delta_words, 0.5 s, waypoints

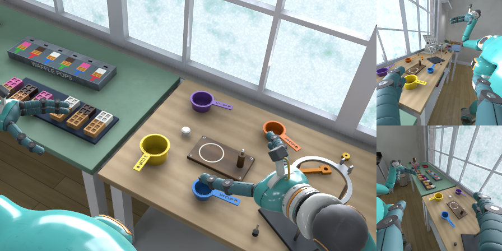R 125 584 492, -45 36 82, 84 -13 52, 126, tips 0 -75 146, 12 74 147, -12 74 147. L -292 744 710, 97 16 -19, -19 -2 -98, 126, tips 0 75 145, 12 -74 147, -12 -74 147. Base. Camera 988, 4 71 70, 100 -5 0

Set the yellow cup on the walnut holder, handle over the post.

R right 3 up 5 away 6 tipnear 1 tipleft 1 L right 1 up 5 away 2 tipnear 1 tipleft 1
